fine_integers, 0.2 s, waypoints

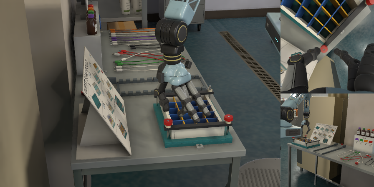R 584 515 1026, -4 3 -100, -77 64 5, 43, tips 0 -34 176, 30 122 159, 0 32 178, -30 125 157. Base. Camera 571 1829 1736, 9 -89 -44, -100 -9 -2
58390,51473,102591,13301,-28192,-681,4306,0,-3429,17596,3034,12243,15906,0,3207,17839,-3034,12459,15688,0,0,0

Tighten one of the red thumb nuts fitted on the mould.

59634,51762,100263,16767,-26304,-774,4278,0,-3411,17600,3034,12566,15587,0,3196,17845,-3034,12447,15758,-10,10,1
